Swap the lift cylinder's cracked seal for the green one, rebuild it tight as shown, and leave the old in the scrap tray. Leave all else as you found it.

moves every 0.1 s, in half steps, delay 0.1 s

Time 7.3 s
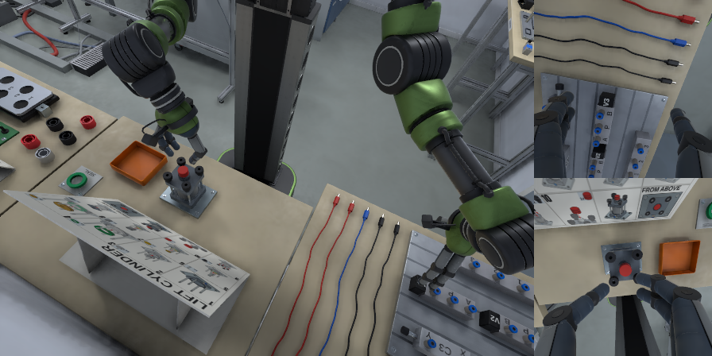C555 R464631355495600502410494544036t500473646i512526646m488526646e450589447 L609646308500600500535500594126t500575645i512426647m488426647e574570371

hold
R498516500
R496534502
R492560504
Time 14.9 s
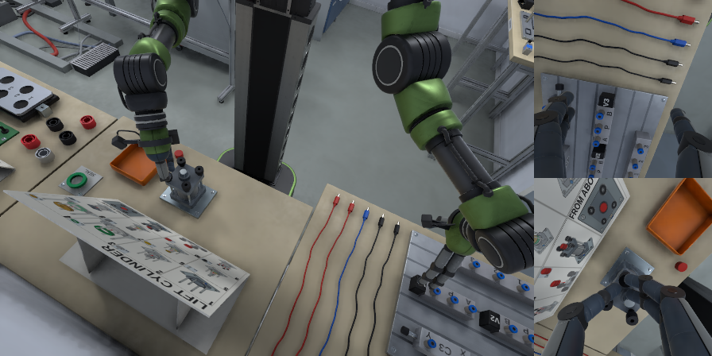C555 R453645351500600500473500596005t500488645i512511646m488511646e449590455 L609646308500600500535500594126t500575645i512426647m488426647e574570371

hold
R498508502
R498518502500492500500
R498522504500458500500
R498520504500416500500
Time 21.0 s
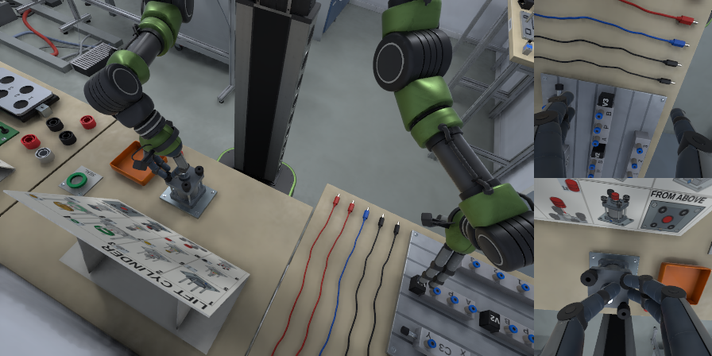C555 R455647353498600500401498516006t500488645i512509644m488513647e447588441 L609646309500600500535500594126t500575645i512426647m488426647e574570371

R502490494500464496500i500506505m500497500
R504478492500556498500i500508505
R504478494498620498500i500510505m500495499
R504484500498642498500i500505502m500493498
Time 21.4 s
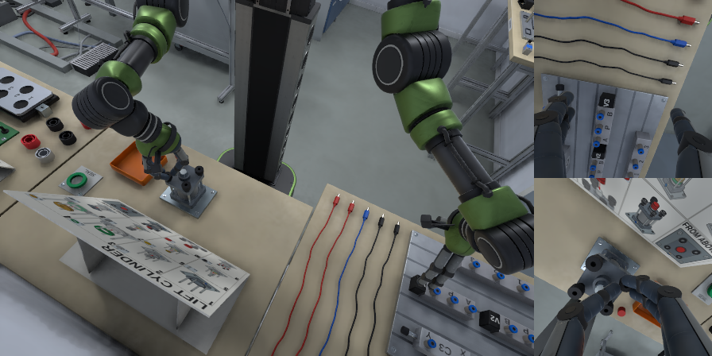C555 R454646351499600500402499482008t500488645i512509647m488516648e446586434 L609646308500600500535500594126t500575645i512426647m488426647e574570371

R500490506498648498500i500500499m500498499
R498496504498648498500i500498498
R498504502498644500500i500498498m500501500
R498510498496634500500
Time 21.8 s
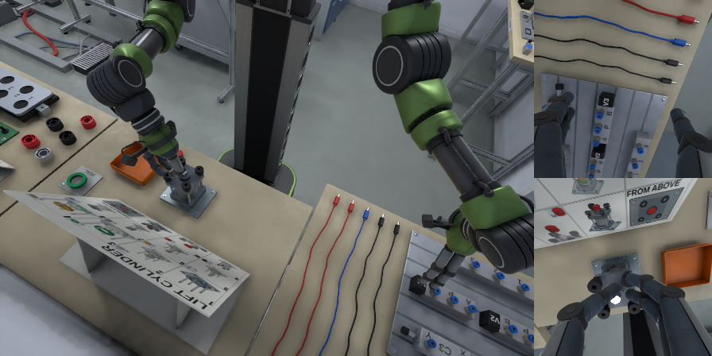C555 R455644351499600501422499562007t500488645i512513648m488510646e448589448 L609646309500600500535500594126t500575645i512426647m488426647e574571371

R500508496496592500500
R500502498494548500500
hold
hold
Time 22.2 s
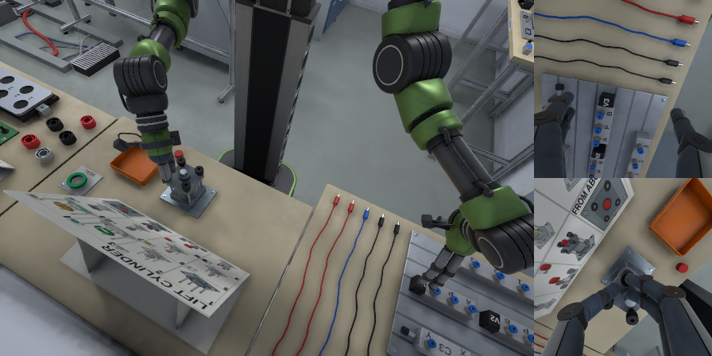C555 R454646350500600500472500596006t500488645i512512647m488511647e450590454 L609646308500600500535500594126t500575645i512426647m488426647e574570371

hold
R498500504
hold
hold
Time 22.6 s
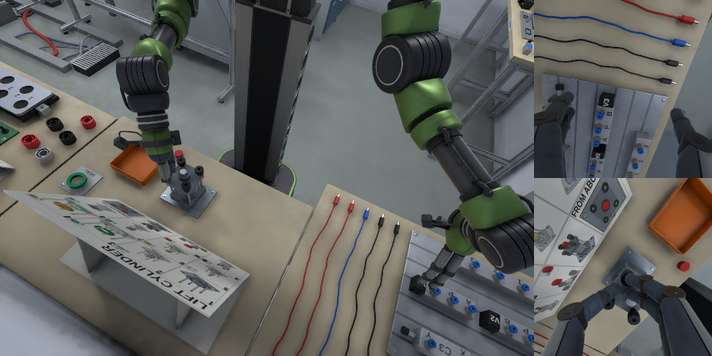C555 R454646351500600499473501596006t500488645i512512647m488511647e450590455 L609646308500600500535500594126t500575645i512426647m488426647e574570371

R498500502
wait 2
R500510504502458500500
R500520506502416500500
R500518504502378500500
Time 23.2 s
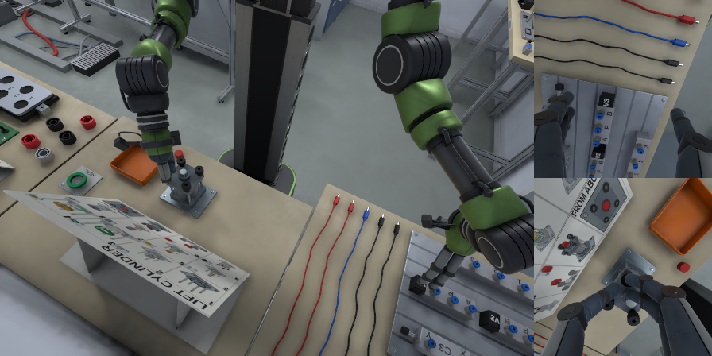C555 R454646351500600500468500595006t500488645i512512647m488511647e450590454 L609646308500600500535500594126t500575645i512426647m488426647e574570371

R500516502500362498500
R500512500500352498500i500501502
R500512500500350496500i500502503
R500512498500348496500
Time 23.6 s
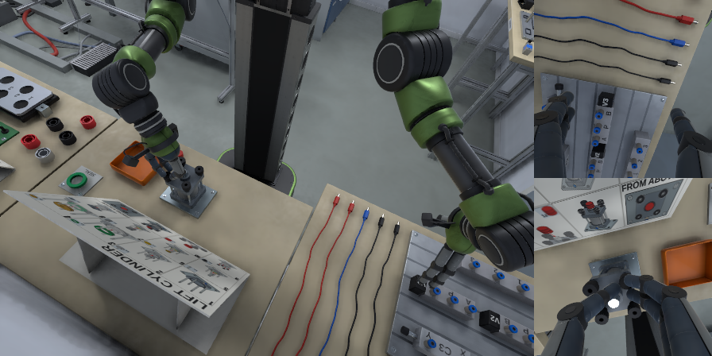C555 R455647352498600501412498547006t500488645i512510644m488512647e448589446 L609646309500600500535500594126t500575645i512426647m488426647e574570371

R500510496500350496500i500504504
R502498494500418496500i500506505
R504482492500514496500i500508506
R504478492500596498500i500510506m500496499
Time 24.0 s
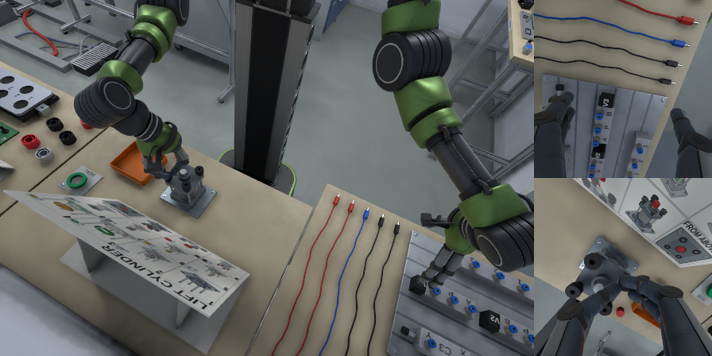C555 R454647353499600500405499469005t500488645i512505644m488514647e446585433 L609646309500600500535500594126t500575645i512426647m488426647e574570371

R504482498500636498500i500509504m500494498
R502488504500648498500i500501499
R500492506498650498500i500497498m500499500
R498500504498648500500i500497498m500501500
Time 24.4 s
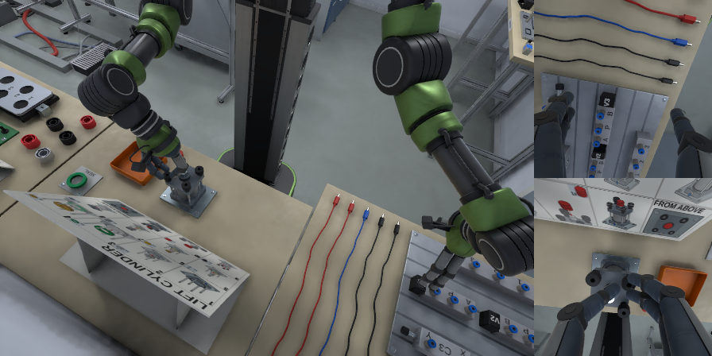C555 R455645351499600501406499533008t500488645i512515649m488511646e447588443 L609646308500600501535500594126t500575645i512426647m488426647e574570371

R498506500498644500500
R498514498496592500500
R500520498496506500500
R502522502496428500500
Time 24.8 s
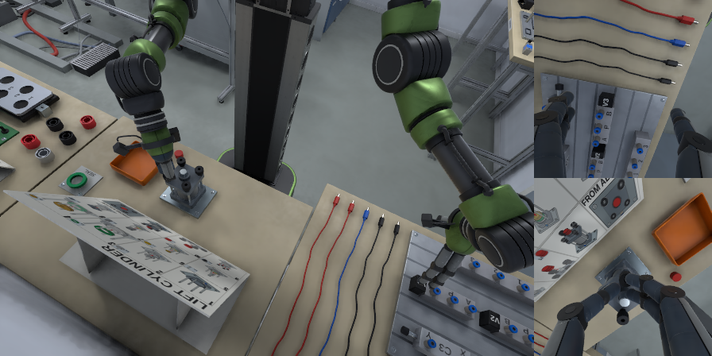C555 R454646351500600502458498591007t500488645i512512647m488511646e449590453 L609646309500600500535500594126t500575645i512426647m488426647e574570371

R502516504498380500500
R500516502498360498500
R500514500500350496500
R500512498500348496500i500500502
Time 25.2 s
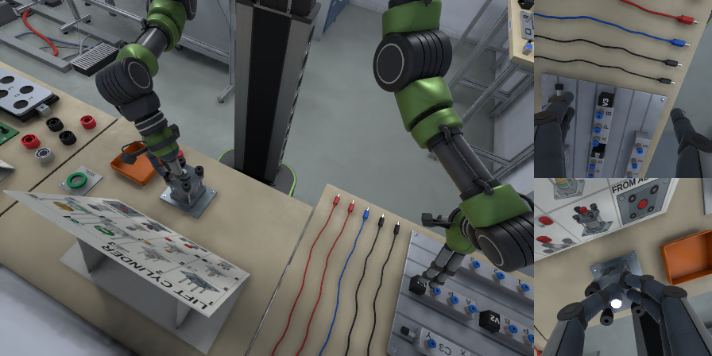C555 R455647352498600500418498557007t500488645i512511645m488512646e448589447 L609646309500600500535500594126t500575645i512426647m488426647e574570371

R500512498500348496500i500501503
R502506496500378496500i500503504m500498500
R504490496502466496500i500506505m500497500
R504478494502556498500i500509505
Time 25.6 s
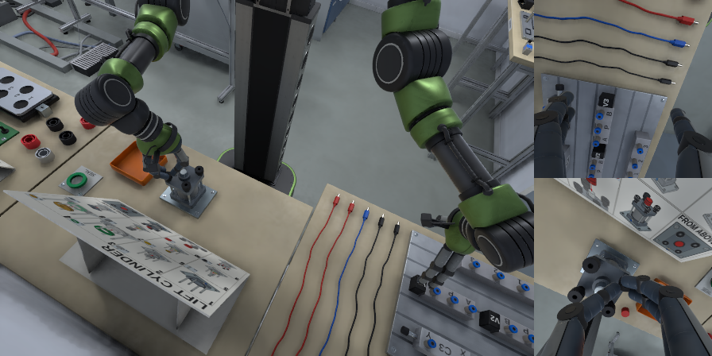C555 R454647352499600499403499475005t500488645i512505643m488514647e446586434 L609646309500600500535500594126t500575645i512426647m488426647e574570371

R504478496500618498500i500510505m500494499
R502484502500642498500i500505501m500492497
R500492506498650498500i500499499m500497499
R498498504498650500500m500501500
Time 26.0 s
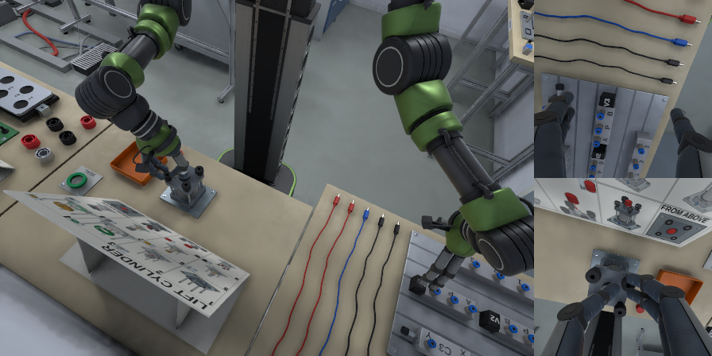C555 R455645351499600501403499523007t500488645i512514649m488511647e447588441 L609646308500600501535500594126t500575645i512426647m488426647e574570371

R498504502496646500500
R498510498496626500500i500499499
R500516498496550500500
R502522500496464500500
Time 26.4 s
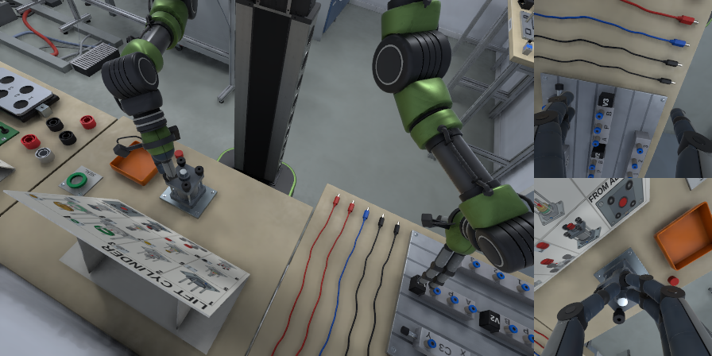C555 R454645351500600502453498588007t500488645i512512647m488511647e449590452 L609646309500600500535500594126t500575645i512426647m488426647e574570371

R500518502498398500500
R500516504498366500500
R500514502500354498500
R500512500500348496500i500501503
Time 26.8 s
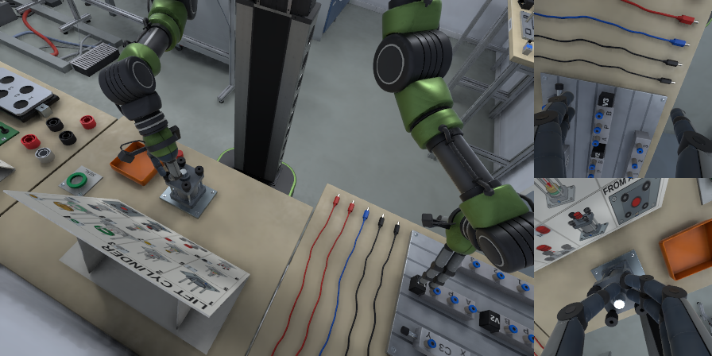C555 R455647352499600501424498565006t500488645i512510644m488511647e448589449 L609646309500600500535500594126t500575645i512426647m488426647e574570371

R498512498500348496500
R500510496500350496500i500503504
R502498494500418496500i500505505
R504482492500514496500i500509506
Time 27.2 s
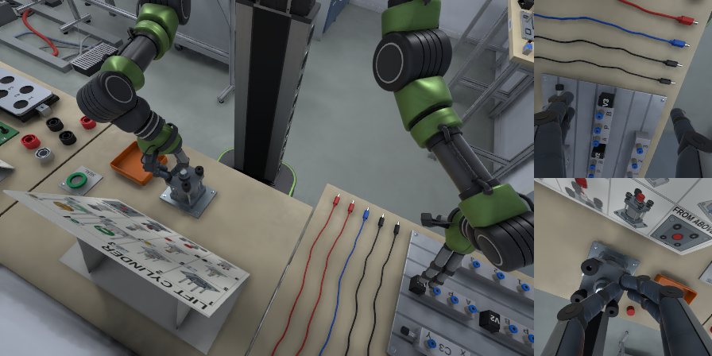C555 R454647353498600500401498483004t500488645i512505643m488513647e447586435 L609646309500600500535500594126t500575645i512426647m488426647e574570371

R504478492500594498500i500511506m500497499
R502480494500634498500i500511505m500495498
R502488502500646498500i500503500
R500494506498650498500i500498498m500499500
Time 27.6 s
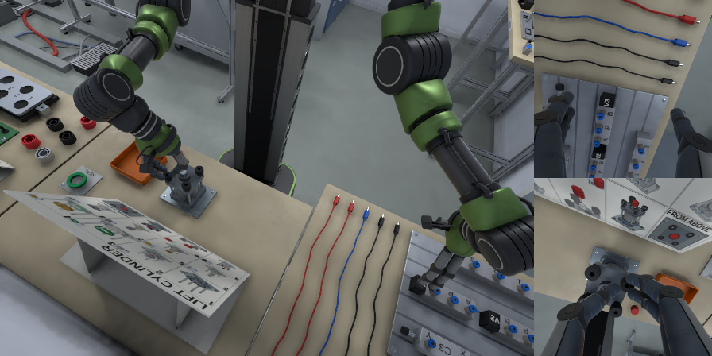C555 R454645351499600501401499512008t500488645i512514649m488512647e447587439 L609646308500600501535500594126t500575645i512426647m488426647e574570371

R498500504496648500500i500497497
R498506502496642500500i500498498
R500514498
R500520498496506500500
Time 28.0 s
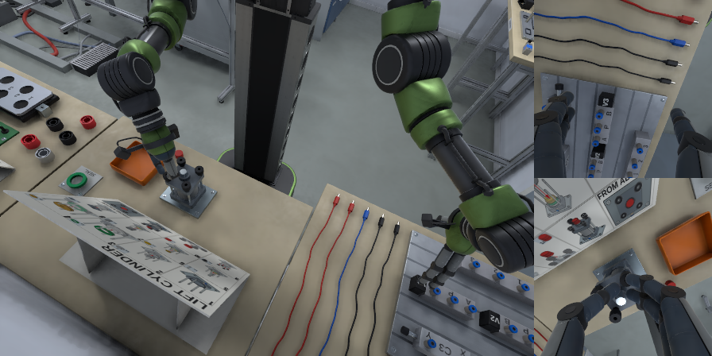C555 R454645351500600502446498584007t500488645i512512647m488511647e449590452 L609646309500600500535500594126t500575645i512426647m488426647e574570371

R500522502498428500500
R500516504498380500500
R500514504498358498500i500500502
R500512500498350498500
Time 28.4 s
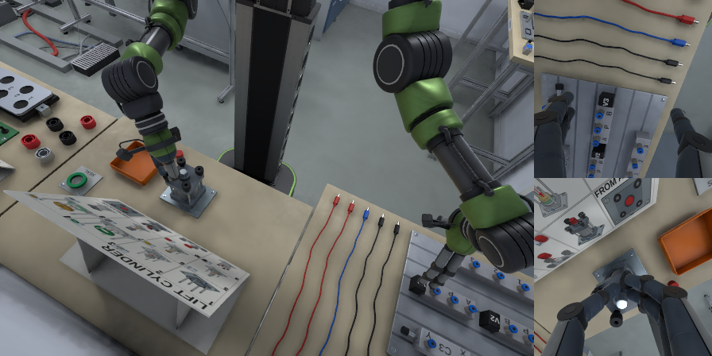C555 R455647352499600501432498573006t500488645i512511644m488511647e449589450 L609646309500600500535500594126t500575645i512426647m488426647e574570371

R500512498500346496500
R498512496500346496500i500502504
R500506496502376496500i500504504
R504490494500466496500i500507505
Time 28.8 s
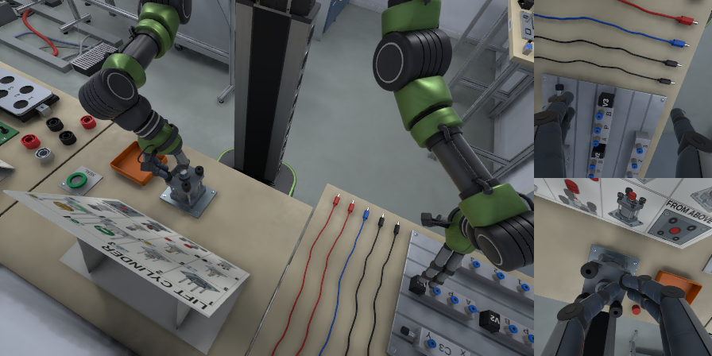C555 R454647353498600500400498494005t500488645i512507643m488513647e447586437 L609645309500600500535500594126t500575645i512426647m488426647e574570371

R506478492500558498500i500510506m500498499
R504478494498620498500i500511506
R502484500500642498500i500505502m500494497
R500492506498648498500i500499498m500498499
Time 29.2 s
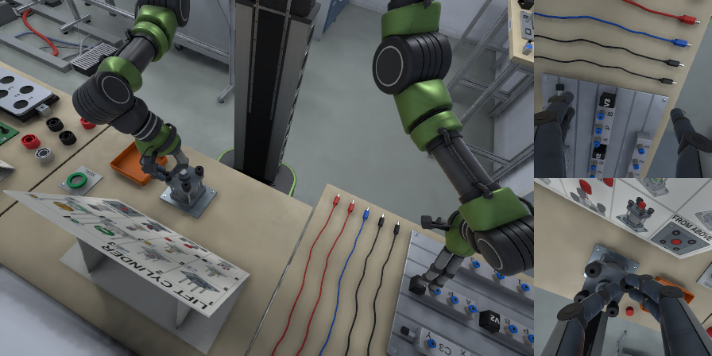C555 R454645351499600500400499502008t500488645i512514649m488513647e447587438 L609646308500600501535500594126t500575645i512426647m488426647e574570371

R498496504498648498500i500497497
R498504502496644500500
R498508498496634500500
R500508498496592500500
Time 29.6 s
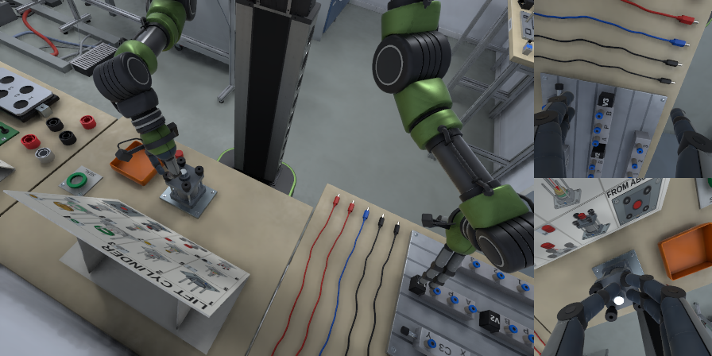C555 R454644351500600502437498578007t500488645i512512647m488511646e449590450 L609646309500600500535500594126t500575645i512426647m488426647e574570371

R500502498496548500500m500500501
hold
hold
hold
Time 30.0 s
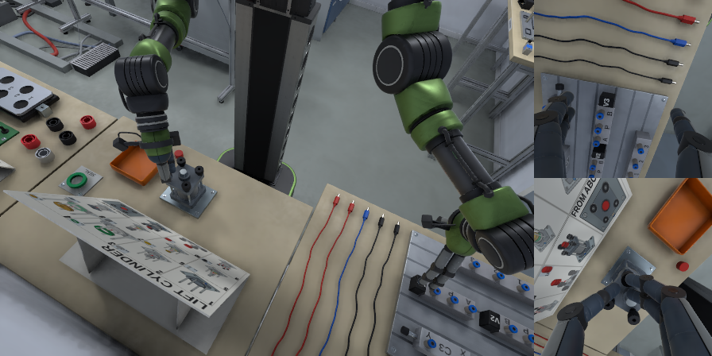C555 R454645350500600500473500596007t500488645i512512646m488511647e450590454 L609646308500600500535500594126t500575645i512426647m488426647e574570371

hold
hold
R500510504500458500500
R502520504500414500500
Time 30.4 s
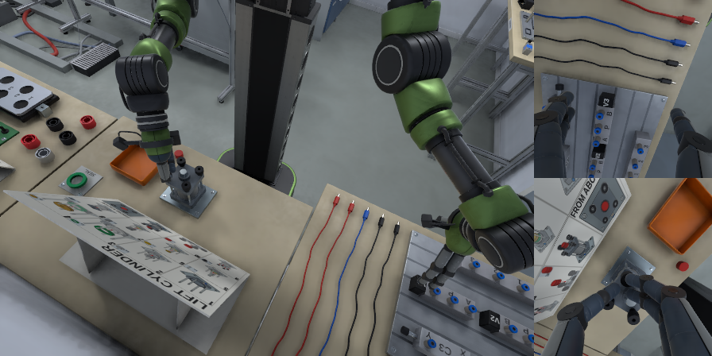C555 R454645351500600500473500596007t500488645i512512646m488511647e450590454 L609646308500600500535500594126t500575645i512426647m488426647e574570371

R502520504500378500500
R502514502500362498500i500500501
R500512502500354496500i500500502
R500512500500350496500i500500503
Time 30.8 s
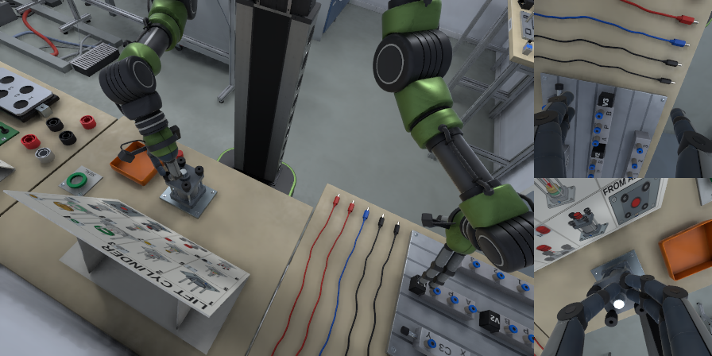C555 R455647352498600501424498565006t500488645i512511644m488511647e448589449 L609646309500600500535500594126t500575645i512426647m488426647e574570371

R500512498500348496500
R500510496500350496500i500502504
R502498496502418496500i500504505m500498499
R504482494500514496500i500506505
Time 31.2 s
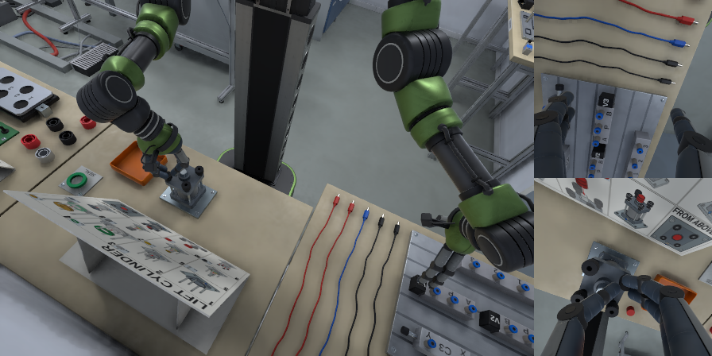C555 R454647353498600500401498483005t500488645i512507644m488513647e447586435 L609646309500600500535500594126t500575645i512426647m488426647e574570370

R504478492500596498500i500509505
R504482496500636498500i500509504m500494497
R502488502500648498500i500503500
R500494504498650498500i500499498m500499500
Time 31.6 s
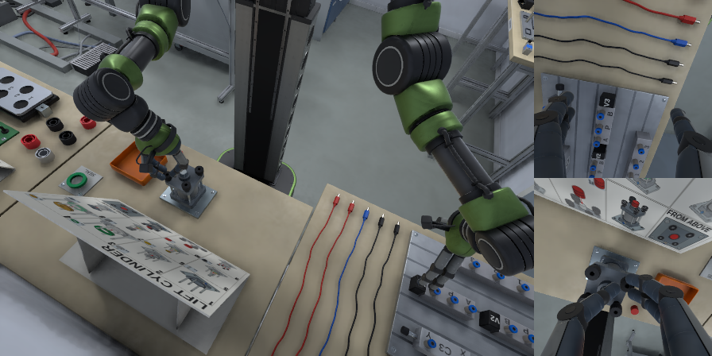C555 R454645351499600501401499512008t500488645i512513649m488512646e447587439 L609646308500600501535500594126t500575645i512426647m488426647e574570371

R498500502496648500500i500498498
R498506500496644500500i500498499m500501501
R498512498496592500500
R500518498496506500500
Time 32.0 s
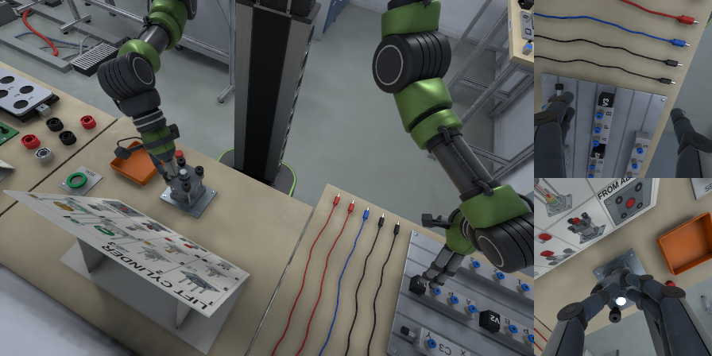C555 R454645351500600502445498584007t500488645i512512647m488511646e449590452 L609646309500600500535500594126t500575645i512426647m488426647e574570371

R502520500498428500500
R502518504498380500500
R500516504498360498500
R500514500500350496500
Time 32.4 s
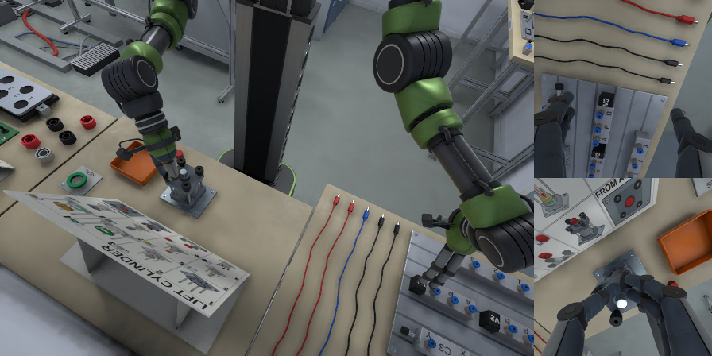C555 R455646352499600501431498573007t500488645i512512646m488511646e449589450 L609646309500600500535500594126t500575645i512426647m488426647e574570371

R500514498500348496500
R500512498500348496500i500502503
R502506496500378496500
R504490496502466496500i500506505
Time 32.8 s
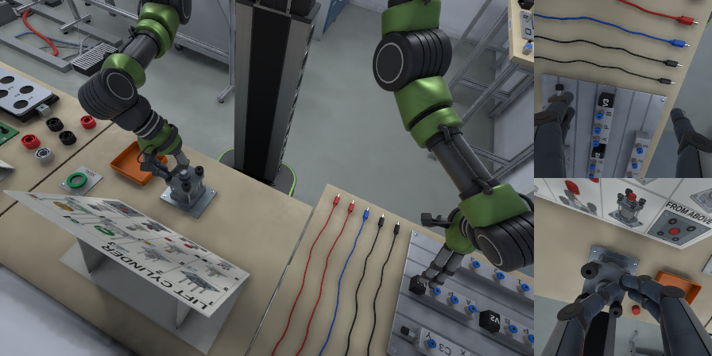C555 R454647353498600500400498494005t500488645i512507643m488514647e447587437 L609646309500600500535500594126t500575645i512426647m488426647e574570371

R504478494500558498500i500509505m500496499
R504478494500618498500i500510505
R502484500500642498500i500505502m500493498
R500492504498648498500i500499499m500498499
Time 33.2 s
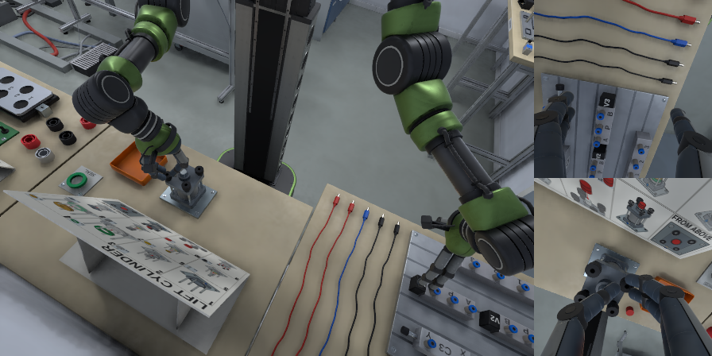C555 R454645351499600500400499502008t500488645i512513648m488513647e447587438 L609646308500600501535500594126t500575645i512426647m488426647e574570371

R498498504498650498500
R498504502496646500500m500501500
R498510498496628500500i500499499
R500516498496550500500
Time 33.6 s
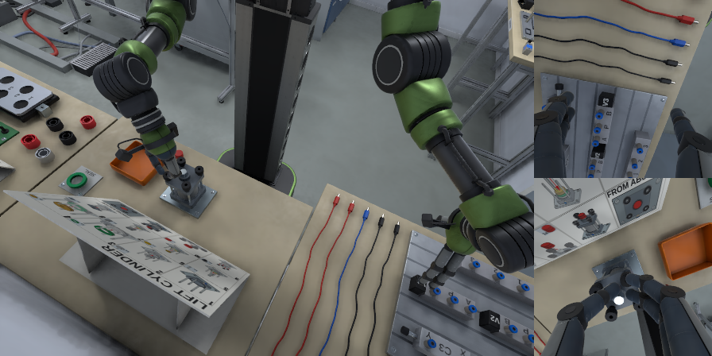C555 R454644351500600502437498578007t500488645i512512647m488511646e449590450 L609646309500600500535500594126t500575645i512426647m488426647e574570371

R502522500496464500500
R502518504498398500500
R500516504498366500500
R500516502500354498500
